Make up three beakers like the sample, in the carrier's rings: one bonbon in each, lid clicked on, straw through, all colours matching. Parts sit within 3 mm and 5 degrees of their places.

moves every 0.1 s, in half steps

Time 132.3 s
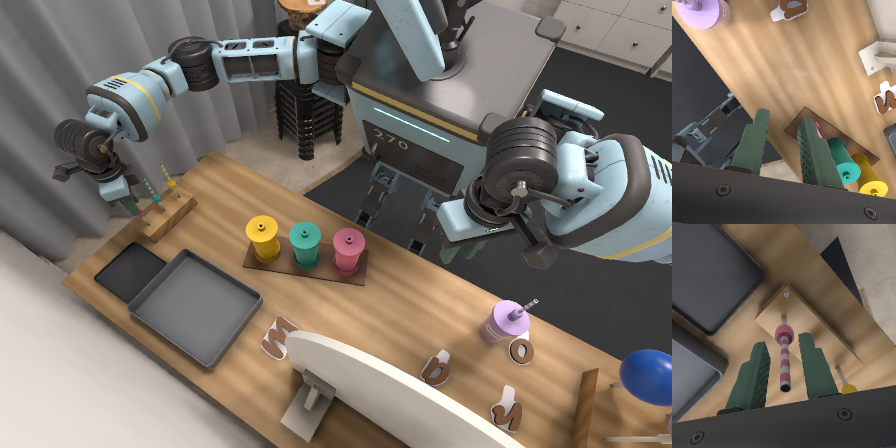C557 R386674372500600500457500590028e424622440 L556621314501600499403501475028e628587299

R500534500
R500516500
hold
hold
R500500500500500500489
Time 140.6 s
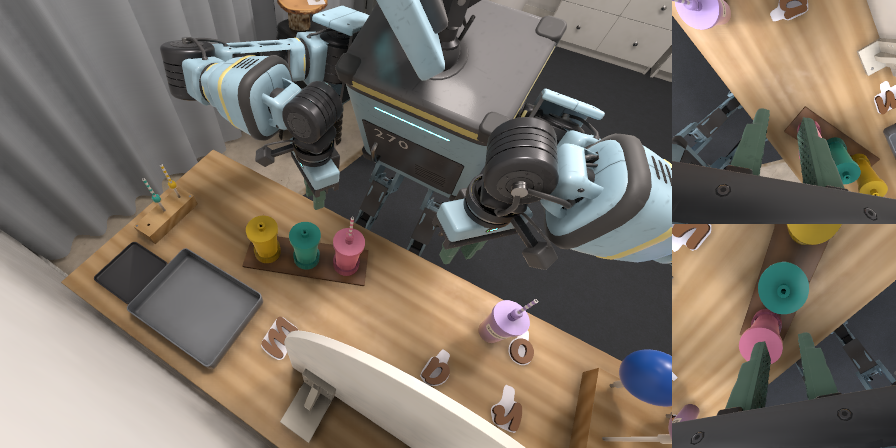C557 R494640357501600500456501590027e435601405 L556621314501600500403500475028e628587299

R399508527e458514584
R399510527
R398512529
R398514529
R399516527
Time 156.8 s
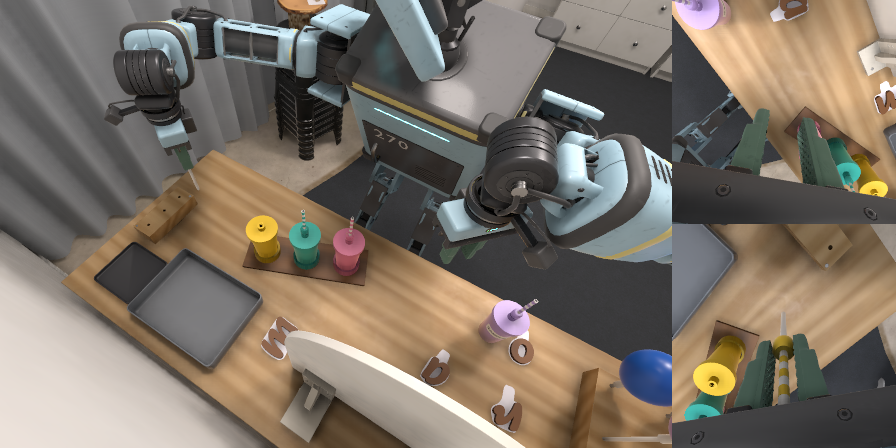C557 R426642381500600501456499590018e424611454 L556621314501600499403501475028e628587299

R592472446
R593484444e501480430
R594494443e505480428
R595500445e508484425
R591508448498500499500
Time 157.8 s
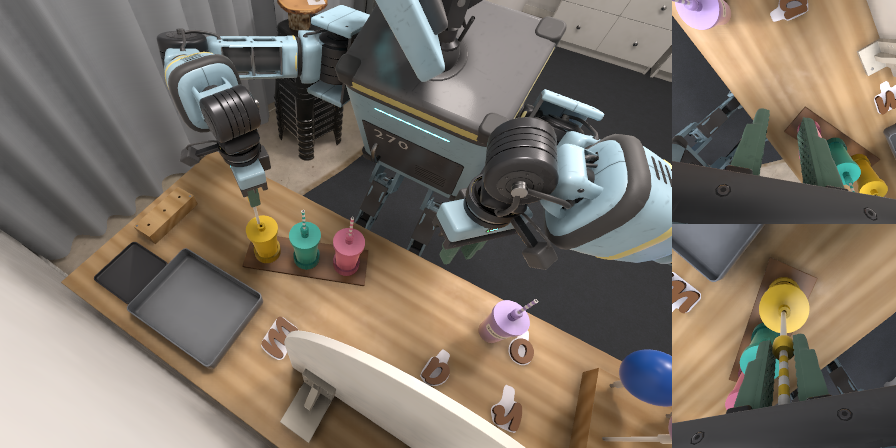C557 R465643357500600501456500590018e427606422 L556621314501600499403501475028e628587299

R500500500
hold
R500500500
R502510501
R503518502501500498500
R502520504
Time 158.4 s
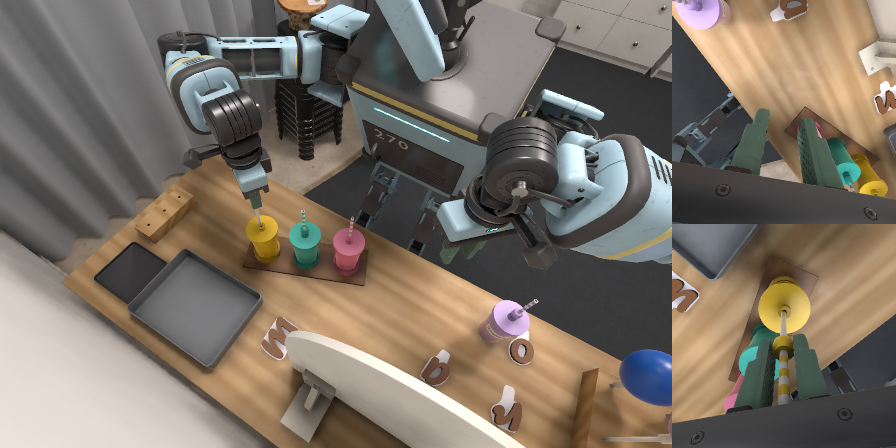C557 R465645358501600501456500590018e427608422 L556621314501600499403501475028e628587299

R501516503
R500508500
hold
hold
hold
R500516500
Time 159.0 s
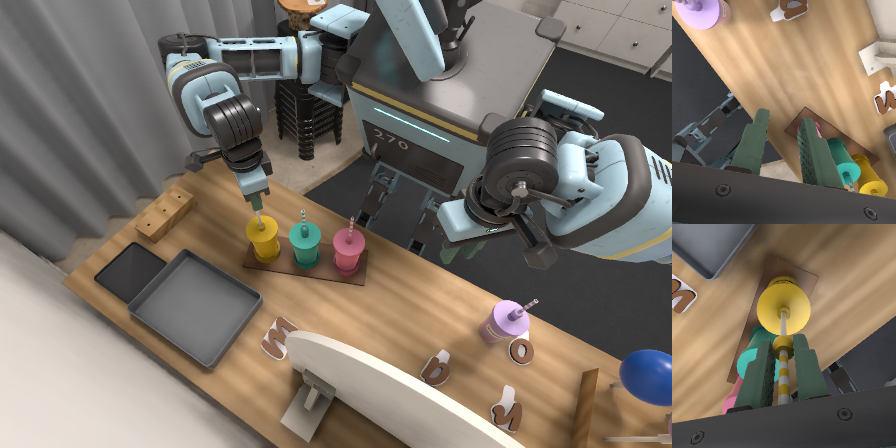C557 R465647358501600501456500590018e427609422 L556621314501600499403501475028e628587299

R500534500
R500550500
R500558500
R500560500e498522503
R500554500e498516508
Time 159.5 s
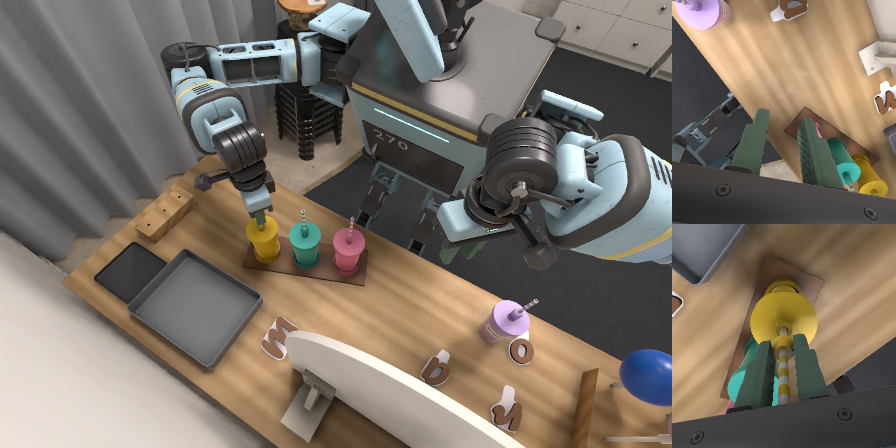C557 R465662358501600501457499590018e426615423 L556621314501600500403501475028e628587299

R502542501
R502526501
R501516503
hold
R500500500
hold
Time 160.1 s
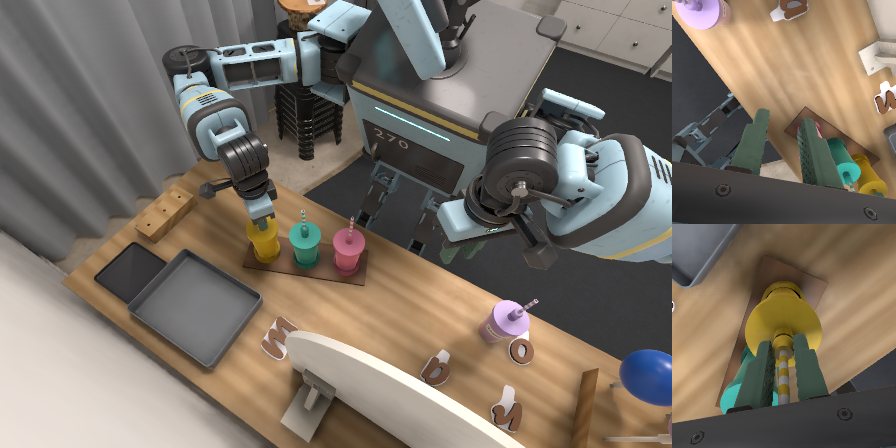C557 R465667358501600501457499590018e426617424 L556621314501600500403501475028e628587299

R500500500500500500512
hold
hold
hold
R500496500
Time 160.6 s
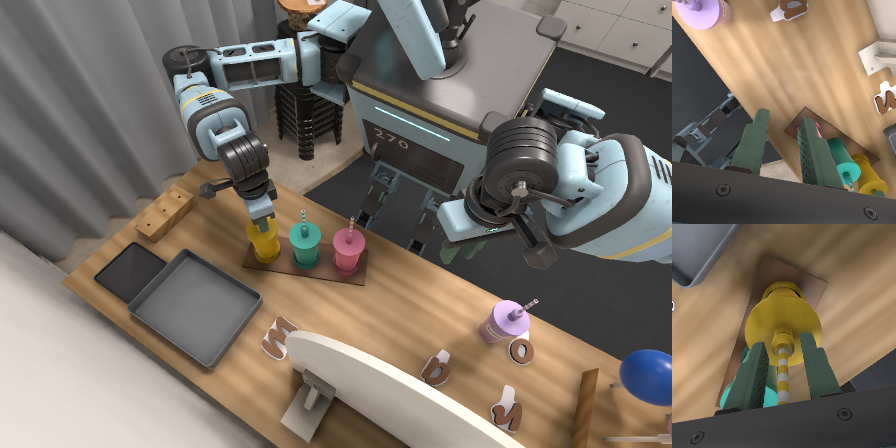C557 R465667358501600501457499590030e426617424 L556621314501600499403501475028e628587299

R498482499
R498464499
R501440498
R501424498
R500426500
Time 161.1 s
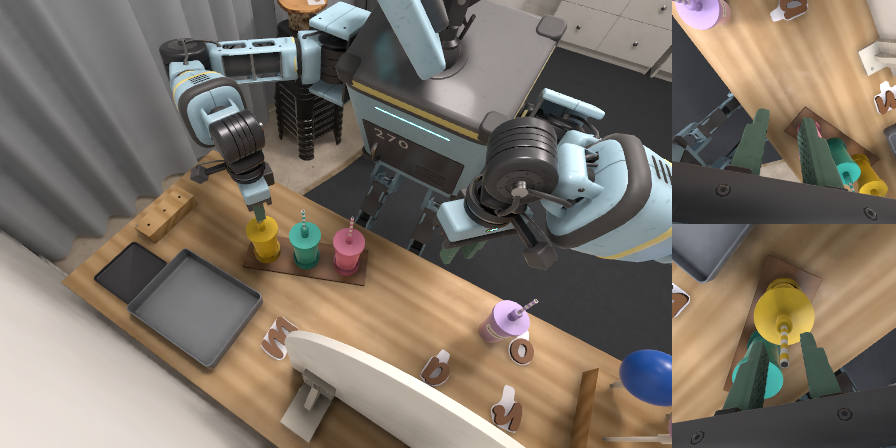C557 R465652358501600501457500590030e426612423 L556621314501600499403501475028e628587299

R499438502
R488454509
R471466517500500500540
R450478532500500500540
R431484544499500502540e487498567
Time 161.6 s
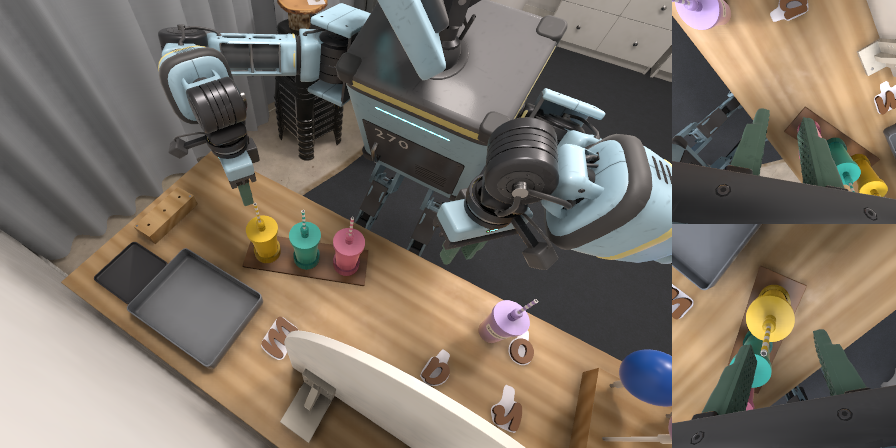C557 R457642363501600500456500590060e426608428 L556621314501600500403500475028e628587299

R421492552499500502527e489502575
R418494553e493506573
R423496549e497504566
R432500542
R449502534
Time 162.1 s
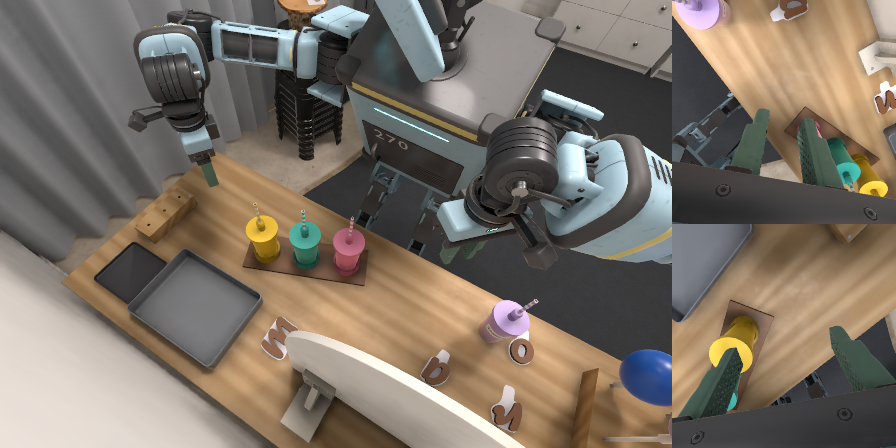C557 R438641375500600500456501590080e424609447 L556621314501600500403500475028e628587299

R468502522
R485500509
R494500501
hold
hold
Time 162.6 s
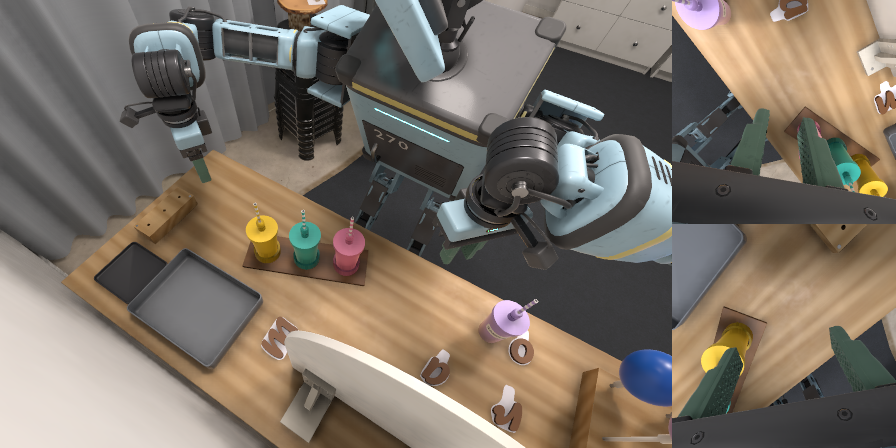C557 R434641378500600500456500590080e424610451 L556621314501600500403501475028e628587299

hold
hold
hold
hold
hold
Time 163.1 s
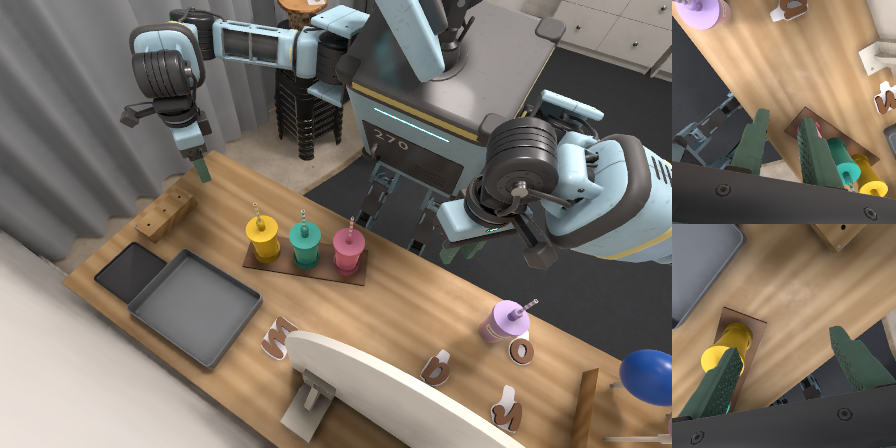C557 R434641378500600500456500590080e424610451 L556621314501600499403501475028e628587299

done
